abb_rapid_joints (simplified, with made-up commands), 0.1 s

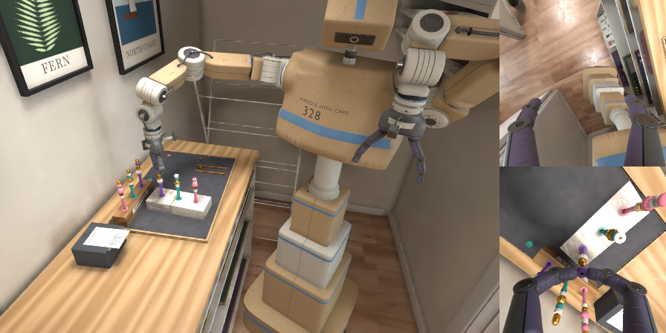R joints 102 49 -120 66 -74 16 41, 435 -487 163, 0 0 -100, 40 91 0, 10, tips 0 -15 130, 0 12 131. L joints 145 28 -113 107 -84 47 -109, 334 237 419, 0 0 -100, 0 -100 0, 126, tips 0 75 146, 0 -74 147. Torso joints 629. Base. Camera 1030 307 806, -70 -46 -54, -57 82 4
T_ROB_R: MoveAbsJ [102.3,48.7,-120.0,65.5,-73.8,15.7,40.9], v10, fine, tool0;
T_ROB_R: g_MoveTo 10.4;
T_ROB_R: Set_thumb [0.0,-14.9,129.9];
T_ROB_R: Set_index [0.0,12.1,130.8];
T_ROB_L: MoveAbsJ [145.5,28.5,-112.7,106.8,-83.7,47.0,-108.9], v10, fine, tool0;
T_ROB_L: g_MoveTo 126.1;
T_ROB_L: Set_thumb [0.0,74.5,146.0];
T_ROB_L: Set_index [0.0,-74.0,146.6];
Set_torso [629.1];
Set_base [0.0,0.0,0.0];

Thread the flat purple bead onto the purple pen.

T_ROB_R: MoveAbsJ [101.5,48.8,-119.8,65.5,-73.0,15.3,41.0], v40, fine, tool0;
T_ROB_R: g_MoveTo 0.0;
T_ROB_R: Set_thumb [0.0,-13.2,128.4];
T_ROB_R: Set_index [0.0,8.3,129.2];
